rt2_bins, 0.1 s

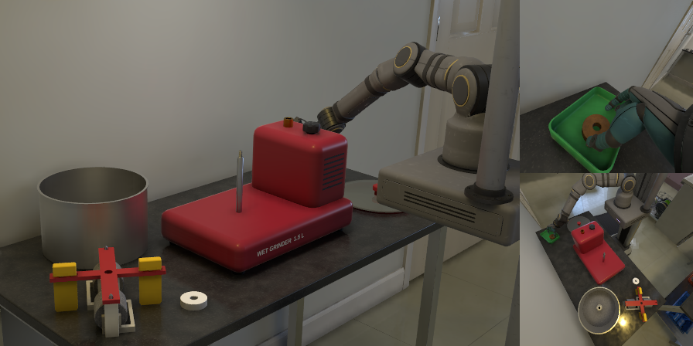R 681 -177 42, 46 20 -87, 40 -92 0, 37, tips 12 5 105, 12 72 105, 5 37 53. Base. Camera -673 1442 731, 65 -69 -33, -72 -69 4

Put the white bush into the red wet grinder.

0 128 128 145 128 128 128 101 128 128 129 128 126 128 128 127 128 128 128 128
